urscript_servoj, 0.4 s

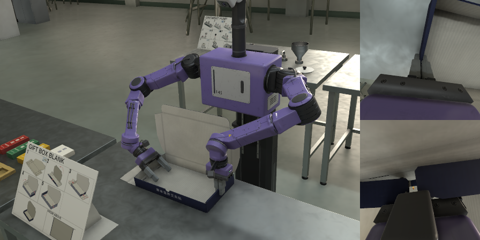R joints 56 57 95 90 -31 -58 104, 476 -144 820, -2 82 -57, -100 -3 0, 80. L joints 96 39 61 105 -71 -77 -91, 463 152 835, 1 1 -100, 5 -100 -1, 7. Torso joints 758. Base. Camera 1508 856 1776, -69 -58 -44, -61 79 -8
servoj([0.9834, 0.9940, 1.6614, 1.5762, -0.5376, -1.0084, 1.8202]) # right
rq_move(38) # right
servoj([1.6771, 0.6879, 1.0686, 1.8308, -1.2333, -1.3428, -1.5818]) # left
rq_move(236) # left
set_torso([0.758])
set_base([0.000, 0.000, 0.0000])

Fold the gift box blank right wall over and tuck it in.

servoj([0.9755, 0.9766, 1.6557, 1.5532, -0.5438, -1.0078, 1.8113]) # right
servoj([1.6498, 0.6322, 1.0538, 1.7768, -1.2366, -1.3918, -1.5519]) # left
rq_move(238) # left
set_torso([0.755])
set_base([0.000, 0.000, -0.0002])
